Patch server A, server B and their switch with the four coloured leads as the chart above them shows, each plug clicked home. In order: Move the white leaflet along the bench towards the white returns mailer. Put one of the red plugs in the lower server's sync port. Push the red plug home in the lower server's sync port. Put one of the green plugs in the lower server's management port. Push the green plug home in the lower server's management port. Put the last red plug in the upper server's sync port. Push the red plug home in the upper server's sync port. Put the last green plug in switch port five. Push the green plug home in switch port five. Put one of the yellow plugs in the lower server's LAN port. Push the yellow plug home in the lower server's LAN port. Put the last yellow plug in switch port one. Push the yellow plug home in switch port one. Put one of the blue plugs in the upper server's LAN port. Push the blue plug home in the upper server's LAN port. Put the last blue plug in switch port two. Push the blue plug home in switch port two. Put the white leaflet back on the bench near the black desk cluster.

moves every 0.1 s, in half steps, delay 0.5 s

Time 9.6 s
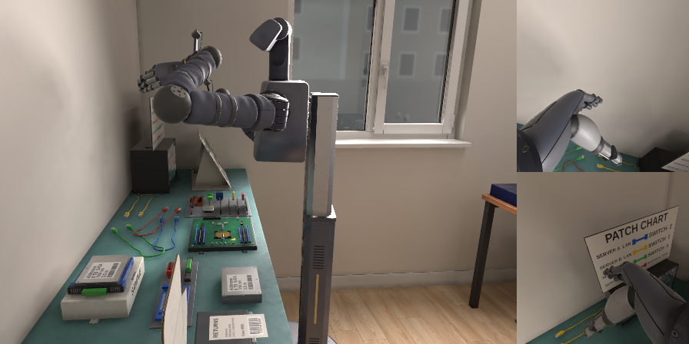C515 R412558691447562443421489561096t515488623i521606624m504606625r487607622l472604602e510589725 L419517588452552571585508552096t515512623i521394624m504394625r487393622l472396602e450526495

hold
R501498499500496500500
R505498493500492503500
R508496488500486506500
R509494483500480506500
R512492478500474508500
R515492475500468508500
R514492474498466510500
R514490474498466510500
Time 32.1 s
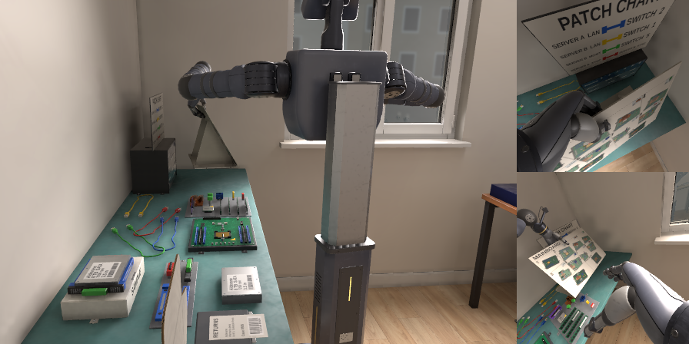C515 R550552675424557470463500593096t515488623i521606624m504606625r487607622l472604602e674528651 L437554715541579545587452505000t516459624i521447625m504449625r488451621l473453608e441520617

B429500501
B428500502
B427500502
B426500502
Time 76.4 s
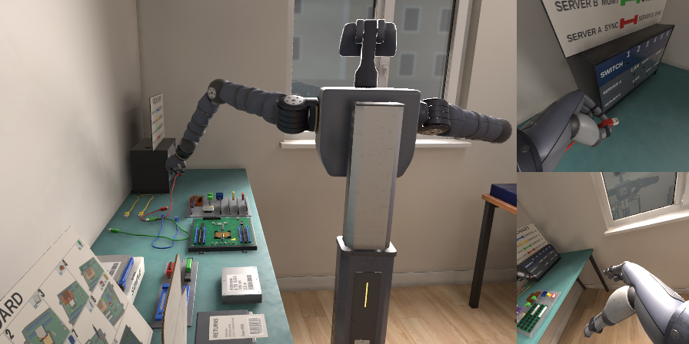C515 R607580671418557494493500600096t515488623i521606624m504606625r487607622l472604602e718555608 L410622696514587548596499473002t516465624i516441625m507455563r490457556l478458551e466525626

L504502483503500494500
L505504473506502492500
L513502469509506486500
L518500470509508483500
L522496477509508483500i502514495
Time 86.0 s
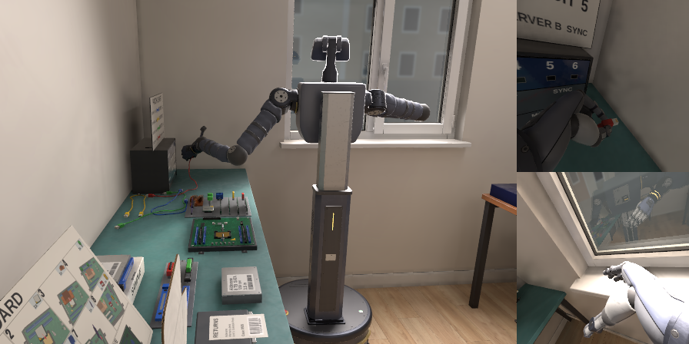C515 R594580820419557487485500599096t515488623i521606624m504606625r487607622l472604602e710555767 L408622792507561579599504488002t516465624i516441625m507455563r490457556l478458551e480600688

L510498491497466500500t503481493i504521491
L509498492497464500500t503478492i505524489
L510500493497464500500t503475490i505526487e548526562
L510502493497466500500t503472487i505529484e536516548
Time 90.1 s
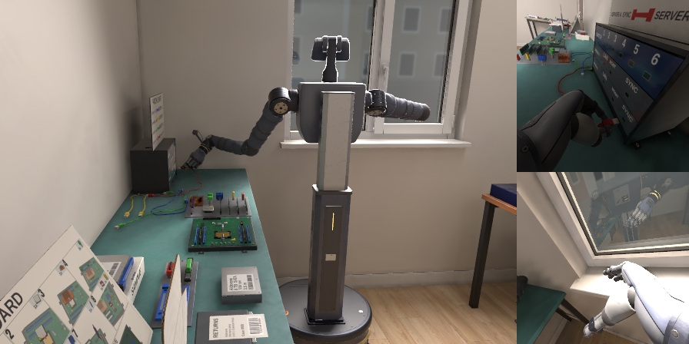C515 R594580820419557487485500599096t515488623i521606624m504606625r487607622l472604602e710555767 L398635782430571491489502599002t517466624i517442625m507455563r490457556l478458550e491603761

L492500500
L494500500
L494500500
L494500500t503484494i502516493
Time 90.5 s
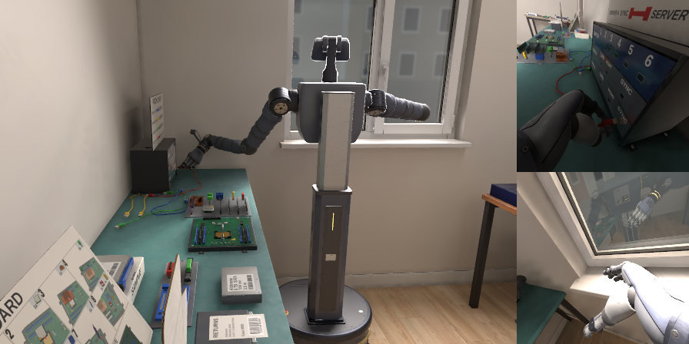C515 R594580820419557487485500599096t515488623i521606624m504606625r487607622l472604602e710555767 L395635781430571492489501599002t517466624i517442625m507455563r490457556l478458550e488601762

L494500500t504480493i503520492
Lt505477491i504522490
R497500500 L494500497t505474489i505525488
Lt505472487i506528485
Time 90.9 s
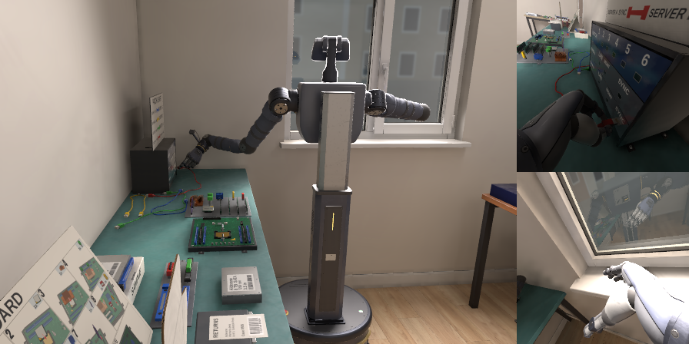C515 R594580820419557487485500599096t515488623i521606624m504606625r487607622l472604602e710555767 L394635781430571492489501599002t516466624i517442625m507455563r490457556l478458550e488601762

Lt505471486i506529484
L496502498500498500500
L493502498i506529485
L490502498
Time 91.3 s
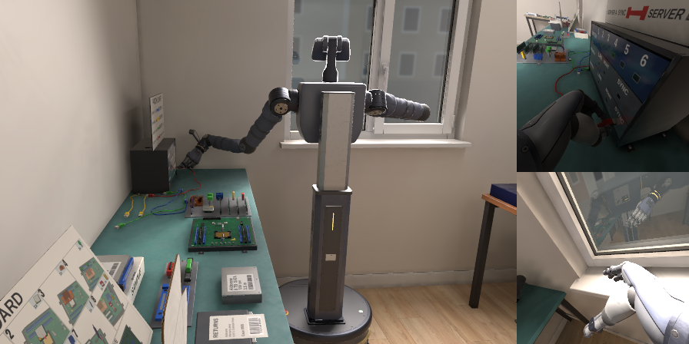C515 R594580820419557487485500599096t515488623i521606624m504606625r487607622l472604602e710555767 L394635781430571492489501599001t517465624i516442625m507455563r490457556l478458550e487600762

L487500498
L485500498
L483502499
L483500499
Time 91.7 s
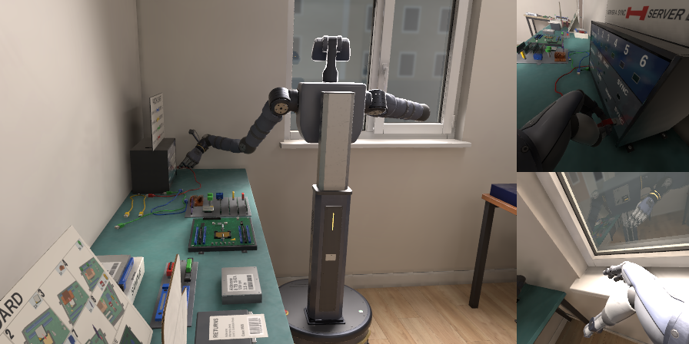C515 R594580820419557487485500599096t515488623i521606624m504606625r487607622l472604602e710555767 L393635781430571491488501599001t517464623i516442625m507455563r490457556l478458550e487600762

L480500499
L480502499
L477502499
L475502499
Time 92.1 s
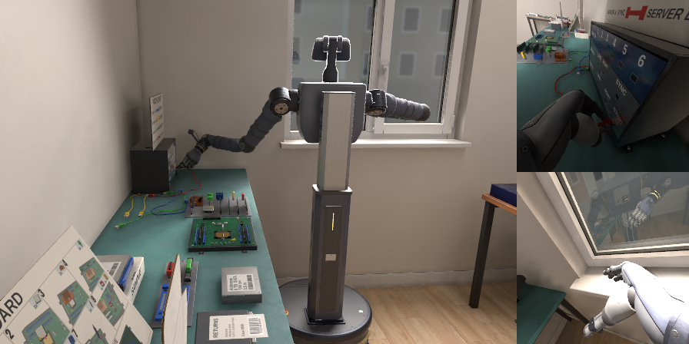C515 R594580820419557487485500599096t515488623i521606624m504606625r487607622l472604602e710555767 L392635781430571491488501599001t516464623i516442625m507455563r490457556l478458550e485599763

Lt504472487
hold
hold
L485504498t503486495i503517494
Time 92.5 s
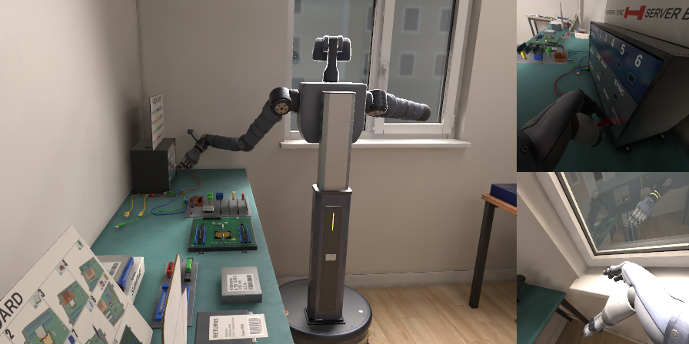C515 R595580820419557487485500599096t515488623i521606624m504606625r487607622l472604602e710555767 L392635781430571491488501599000t515464623i516441625m507455563r490457556l478458550e484597763

L492504497t501500500i500501500
L496504496t501502500i500499500
L502504496t501503500i500498500
L504502499t501503500i500497500
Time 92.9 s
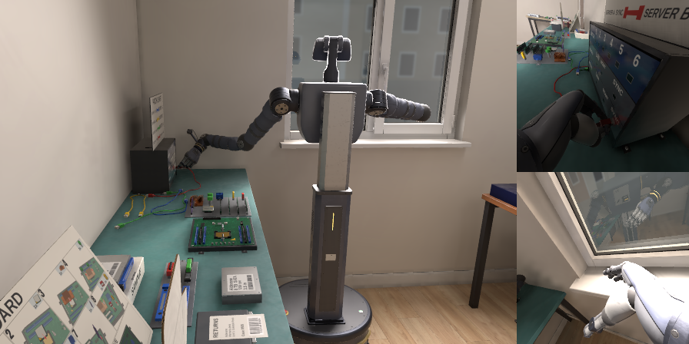C515 R595580820419557487485500599096t515488623i521606624m504606625r487607622l472604602e710555767 L391634781430571491488501599000t514463623i516441625m507455563r490457556l478458550e484597763

Lt501508501i499492500m500500502r500501502l500501501
Lt501510501m500500504r500503503l501502505
L501500501t501508501m500502505r500502506l500502504
R500500500 L506502503506500500500i500498500m500501508r500501504l500502506
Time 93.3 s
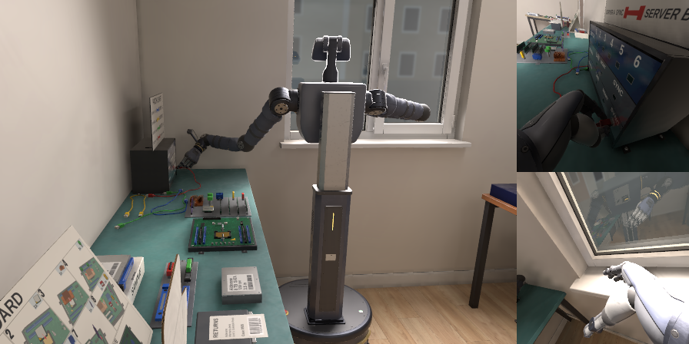C515 R594580820419557487484500599096t515488623i521606624m504606625r487607622l472604602e709555767 L391635781430571491488500599003t513465623i515439625m507455563r490457556l478458550e485599762

L510502505510500502500r500500503l500501504
L511500503513500502500m499500505r500500502l501501504
L513498505513502502500r500500502
L514500503513502502500m500500502r500500502
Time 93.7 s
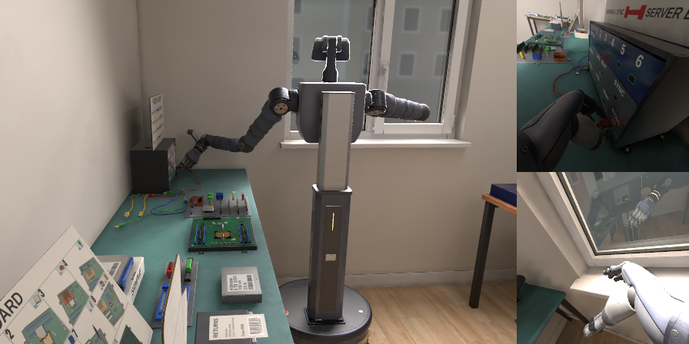C515 R594580820419557487484500599096t515488623i521606624m504606625r487607622l472604602e709555767 L392635781430571491488501599013t514472624i515433625m507455565r490458557l478459552e485599762

L511500503513500502500r500500502l500500501
L511502503513498502500r500500502
L511502503513500502500
L507500502508500500500r500500501
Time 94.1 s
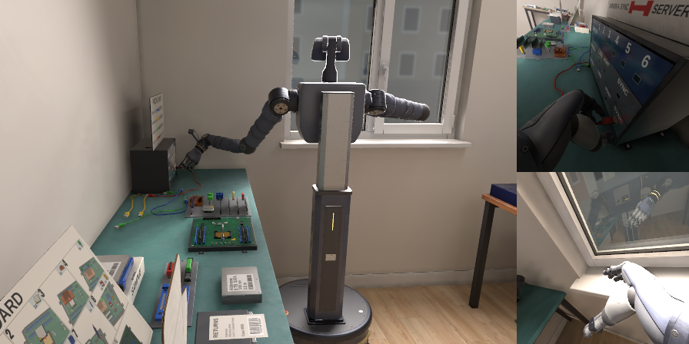C515 R594580820419557487484500599096t515488623i521606624m504606625r487607622l472604602e710555767 L394635782429571497488493599018t515476624i515430625m506457573r490460563l479461558e489602761

hold
L499498499
hold
Lt500496500i500504500
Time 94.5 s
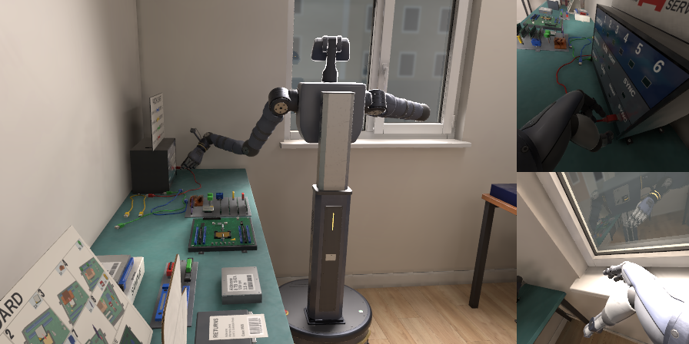C515 R594580820419557487485500599096t515488623i521606624m504606625r487607622l472604602e710555767 L396635783428570504489483598018t515476624i515430625m507457574r490460565l479461559e493605760

L500500500t500495500i500505500
L499500501i500505500
Lt500496500i500505500
L497502500t500496500i500505500
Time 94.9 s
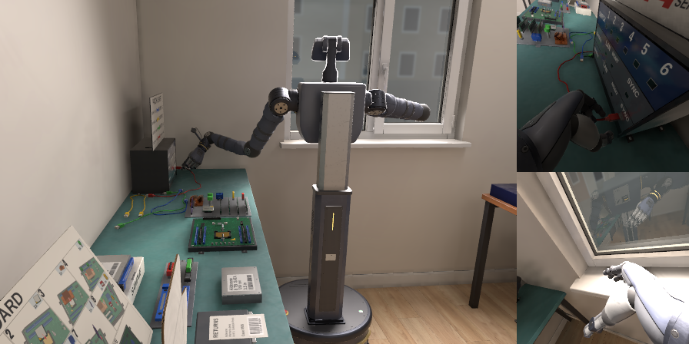C515 R594580820419557487485500599096t515488623i521606624m504606625r487607622l472604602e710555767 L397635783428569505489481597018t515476624i515430625m507457574r490460566l479461560e493605760

Li500506500
Lt500496500i501506500
Lt500496500i501507500
Lt500496500i501507499
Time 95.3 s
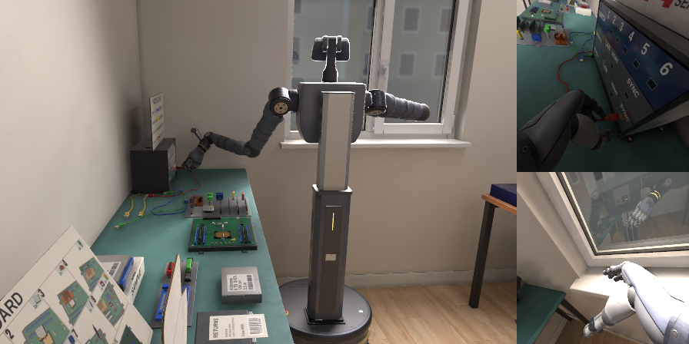C515 R594580820419557487485500599096t515488623i521606624m504606625r487607622l472604602e710555767 L397635783428570505489481597012t515472624i515434626m507457574r490460566l479461560e493605760

Lt500496500i501508499
Lt500496500i501508499
Lt500496500
Lt500496500i501503499
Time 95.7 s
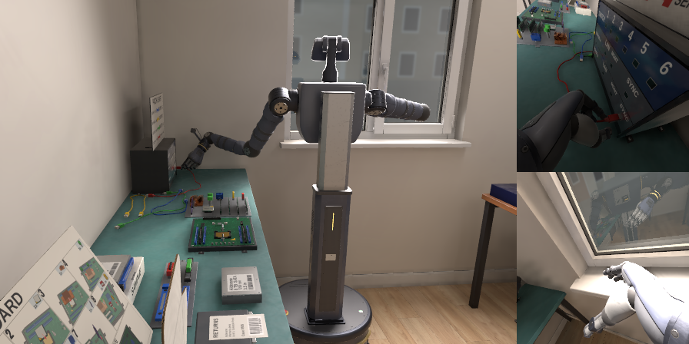C515 R594580820419557487484500599096t515488623i521606624m504606625r487607622l472604602e710555767 L396635783428570505489481597006t515468624i515439626m507457574r490460566l479461560e493605760

L497500503t500496500
L497498506t500496500
L495496507t500495500
L493496504t500495500i500504499
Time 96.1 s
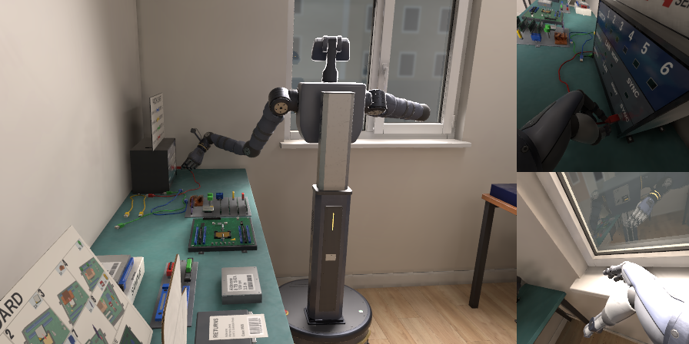C515 R594580820419557487484500599096t515488623i521606624m504606625r487607622l472604602e710555767 L397635783428570505488481597000t515463624i516443627m507457574r490460566l479461560e493605760

L489498502
L487498501i501507498
L483500499t502488495i504520493m500500499r500500499l500499499
L480500496t503477488i506532486m500500497r500500497l501500497
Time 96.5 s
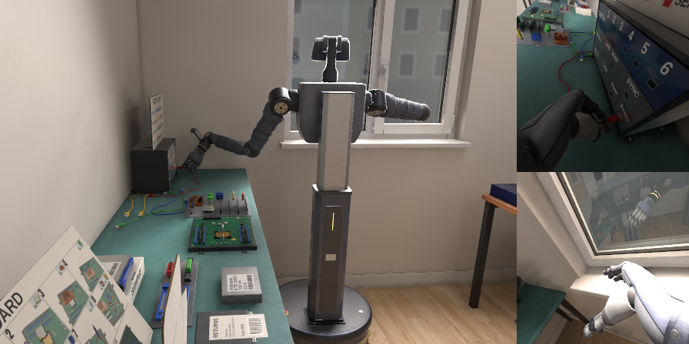C515 R594580820419557487484500599096t515488623i521606624m504606625r487607622l472604602e710555767 L397635783428570505488481597000t515459624i516442627m507456574r490460566l479461560e493604760

L479498498t505469482i508540479
L475498499m500500497r500500497l501499497
L470500500t505474485m500500497r500500497l501500497
R493500501 L469498499m500500497
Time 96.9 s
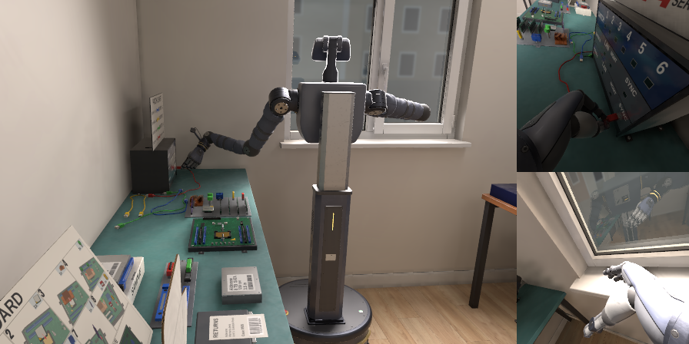C515 R595580820419557487485500599096t515488623i521606624m504606625r487607622l472604602e710555767 L396635784429570505488481597000t515455625i515440627m507456574r490460566l479461560e492603761

L472498499m500500497r500500497l500500498
Lm500500497r499500497l500500498
L473498500m500500497
Lm500500497r500499498l500499498
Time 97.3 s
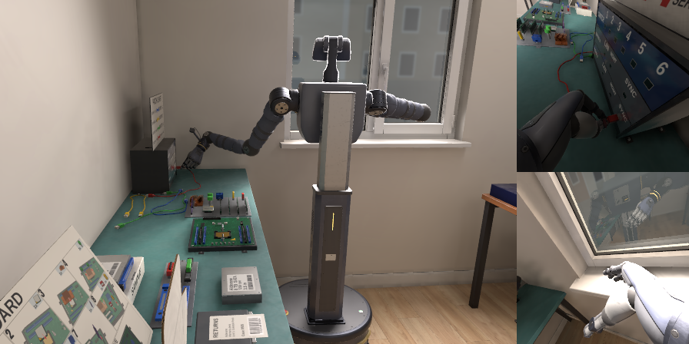C515 R595580820419557487485500599096t515488623i521606624m504606625r487607622l472604602e710555767 L396635783429571505487481597000t514450622i516442627m507456571r490460563l479461557e491603761

Lm500500497
Lt505476486i508538480r500499499
L480498499t503487493i505528487m500500501r500500501l500500501
L489498500t502509501i502507496m500502504r500501502l500500504
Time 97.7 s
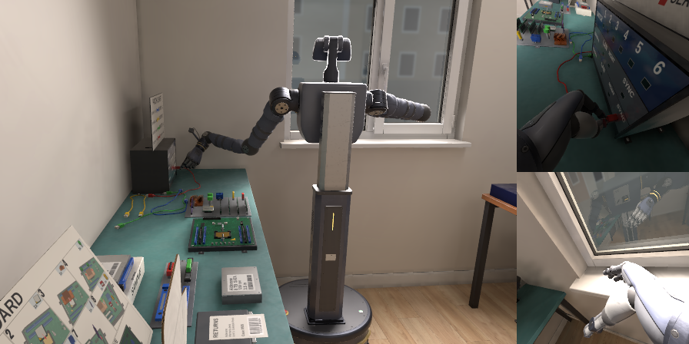C515 R595580820419557487485500599096t515488623i521606624m504606625r487607622l472604602e710555767 L395635783429571504487481597000t514449622i515441627m507456567r490460559l479461553e490602761

L496500498t501524503i500491499m500500506r500500505l500501504
L501500499t501527503i499488499m500500504r500501505
L504498502t500523501i499487499m500500503l501502503
Lt500509500i499489499m499500502l501501503
Lt500501500i500497500m499500502r500500502l500500502
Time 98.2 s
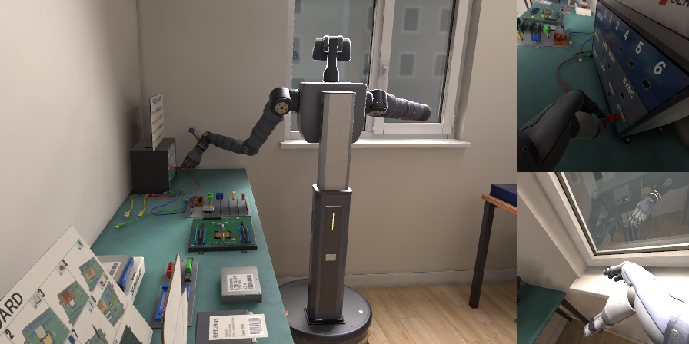C515 R595580820419557487485500599096t515488623i521606624m504606625r487607622l472604602e709555767 L395635783429570505487481597000t514450622i516442627m507456565r490459558l479460552e490603761

Li500501501m500500502l500500501
R500500500 Li500503501m500500502r500500502l500500501
Li500503500m500500502l500500501
L506496500
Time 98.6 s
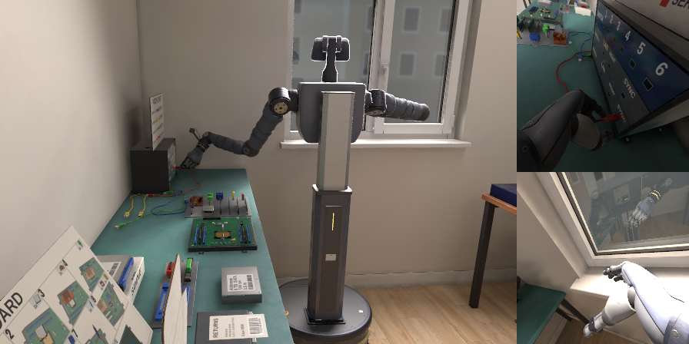C515 R594580820419557487484500599096t515488623i521606624m504606625r487607622l472604602e709555768 L395635783428569505488481597020t515478624i515429625m507457571r491460563l479462558e492604761

L516486499
L527472497500502500500
L540460496
L547452495500510500500
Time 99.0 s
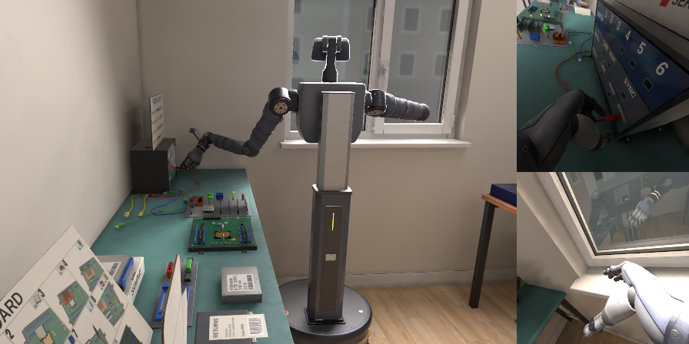C515 R594580820419557487484500599096t515488623i521606624m504606625r487607622l472604602e709555767 L395635783428569505489481597017t515476624i515430626m506457573r491460565l479462559e492604761

L548448494500520500500
L546446493500528500500
L539446492500530500500
L531448493499528501500
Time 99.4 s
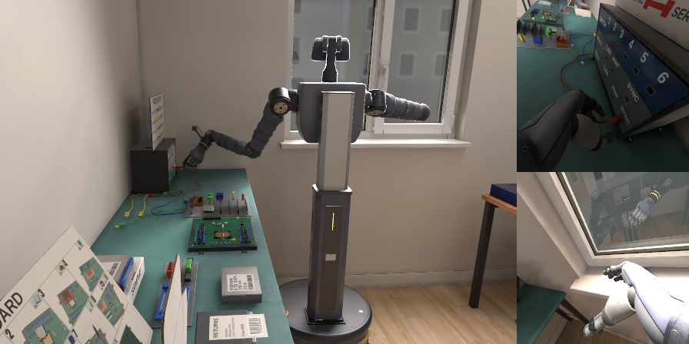C515 R594580820419557487485500599096t515488623i521606624m504606625r487607622l472604602e710555767 L401630783428570506490481598017t515476624i515431625m506457574r491460565l478461559e497607760

L524454497499524501500e508514473
L517462498500520500500
L513470499500516500500
L510478499500512500500
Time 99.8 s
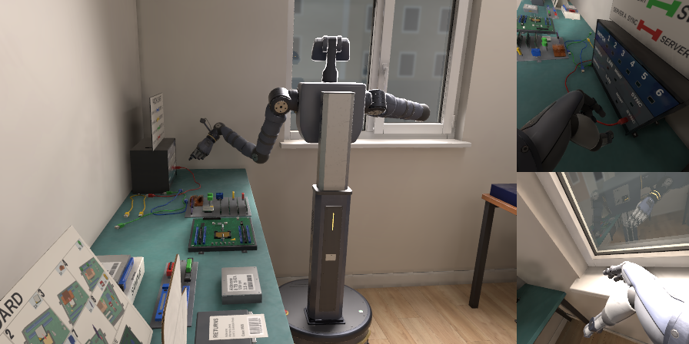C515 R594580820419557487484500599096t515488623i521606624m504606625r487607622l472604602e710555767 L410619782431570518506480598017t515476624i515431625m506457574r491460565l478461559e504612756

L507486499
L504492499500504500500
L501494499
hold
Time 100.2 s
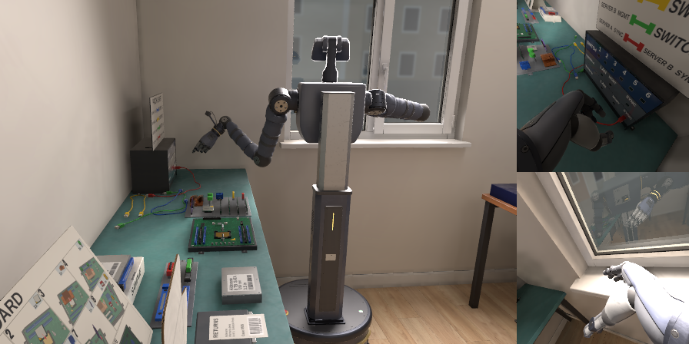C515 R594580820419557487484500599096t515488623i521606624m504606625r487607622l472604602e710555767 L415609781435569530524481595017t515476624i515431625m506457574r491460565l478461559e507615750

hold
hold
Re499508499
Re497526494
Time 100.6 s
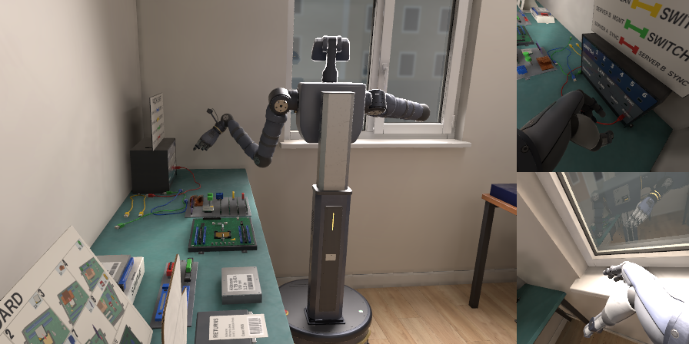C515 R594580820419557487484500599096t515488623i521606624m504606625r487607622l472604602e710555767 L417607781436570533528481594017t515476624i515431625m506457574r491460565l478461559e507615749

Re495540491
Re492544491
Re489548491
Re485552489
Re482556489
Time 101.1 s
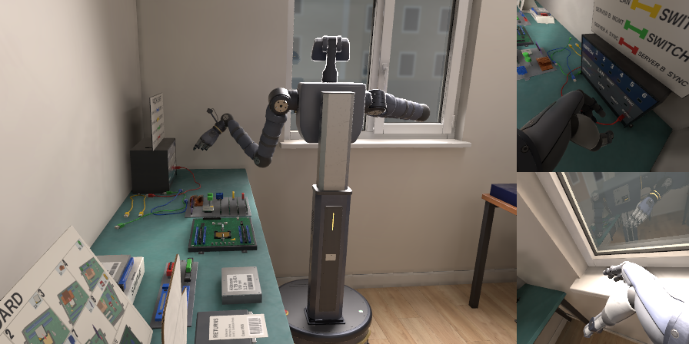C515 R594580820419557487484500599096t515488623i521606624m504606625r487607622l472604602e709558767 L417607781436569533528481594017t515476624i515431625m506457574r491460565l478461559e507615749

Re478558488
Re475560488
Re469564487
Re461570487
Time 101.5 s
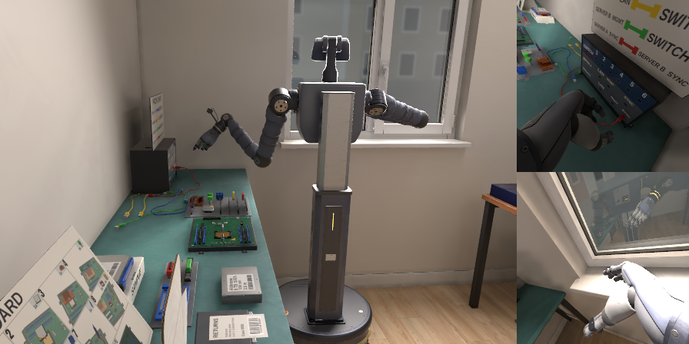C515 R594580820419557487484500599096t515488623i521606624m504606625r487607622l472604602e707568765 L417607781436569533528481594017t515476624i515431625m506457574r491460565l478461559e507615749

Re452570487
Re447570486
Re445562488
hold
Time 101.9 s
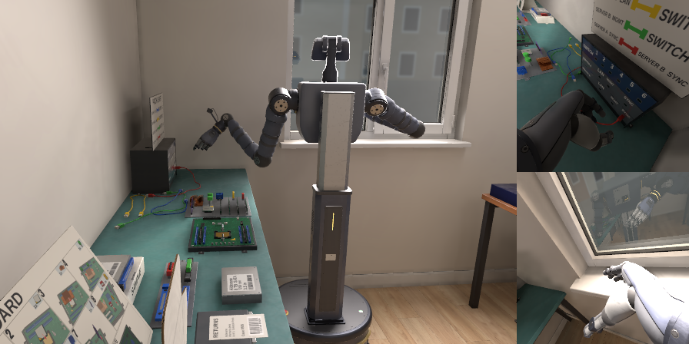C515 R594580820419557487484500599096t515488623i521606624m504606625r487607622l472604602e701581762 L417607781436569533528481594017t515476624i515431625m506457574r491460565l478461559e507615749

Re487512498
hold
hold
B499500499
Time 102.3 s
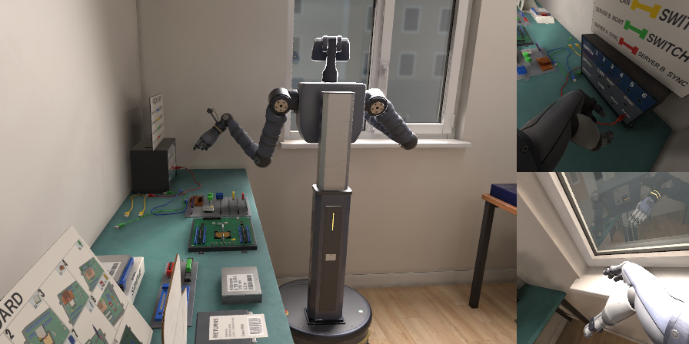C515 R594580820419557487484500599096t515488623i521606624m504606625r487607622l472604602e693593760 L417607781436569533528481594017t515476624i515431625m506457574r491460565l478461559e507615749

B493500495
B482500488
B470501480
B460501473
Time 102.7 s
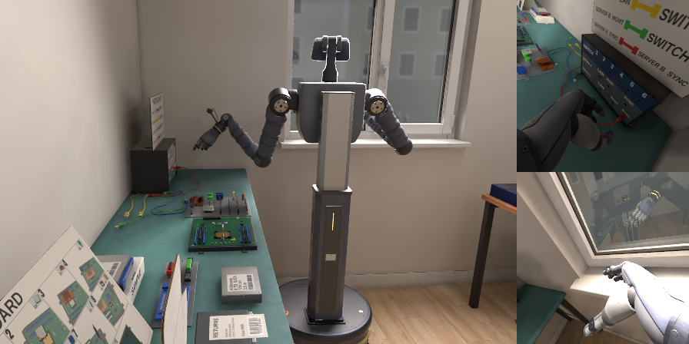C515 R594580820419557487484500599096t515488623i521606624m504606625r487607622l472604602e689598759 L417607781436569533528481594017t515476624i515431625m506457574r491460565l478461559e507615749

R503494489 L503496494 B451501469
B444502465
R500500497 B439502460
B436502459
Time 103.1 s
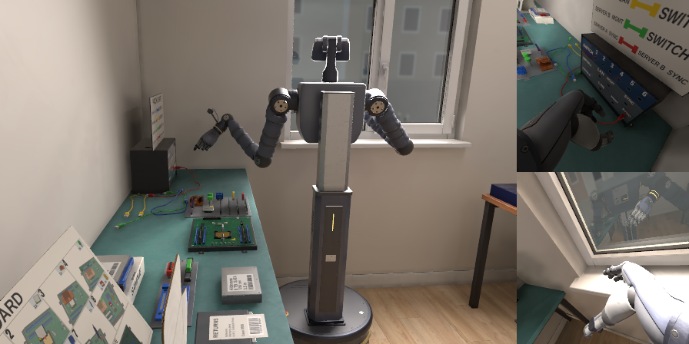C515 R596580818419557488486500599096t515488623i521606624m504606625r487607622l472604602e690598754 L418607781437570533529481594017t515476624i515431625m506457574r491460565l478461559e508615747

L500498497 B434503458
R499498499 B434503457
B436502460
B441502464
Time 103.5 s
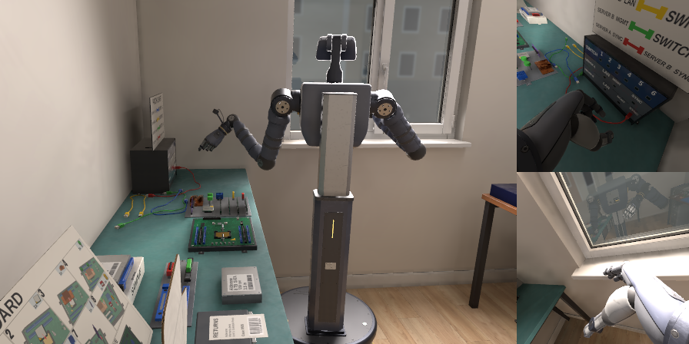C515 R607580795418557496495500600096t515488623i521606624m504606625r487607622l472604602e694598723 L426607775440569540538481591017t515476624i515431625m506457574r491460565l478461559e512615733

B447502465
B455502470
L500502503 B463501477
B473501485
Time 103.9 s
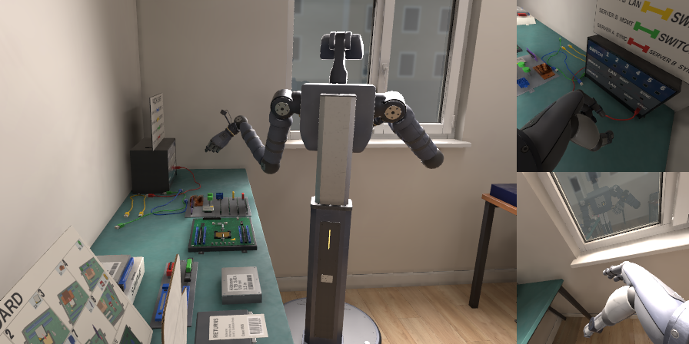C515 R619580758418557508510500600096t515488623i521606624m504606625r487607622l472604602e695597669 L438607765446569548550481584017t515476624i515431625m506457574r491460565l478461559e517615709

R497502506 L497502503 B484501491
R498502507
B500500503
B501500507
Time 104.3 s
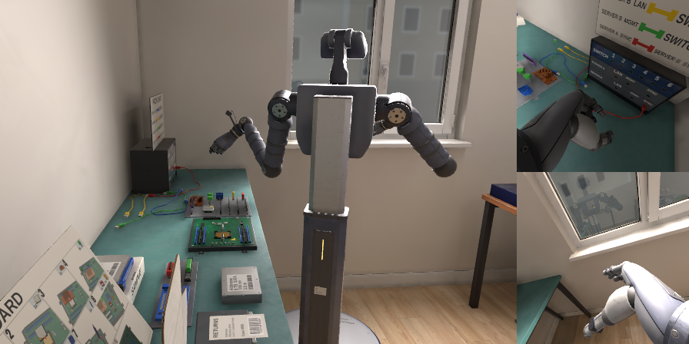C515 R625579731420557517520500598096t515488623i521606624m504606625r487607622l472604602e691598638 L445607757452569553559481579017t515476624i515431625m506457574r491460565l478461559e518615695

B500500512
B500500517
B500500522
R497500500 L499502499 B500500526
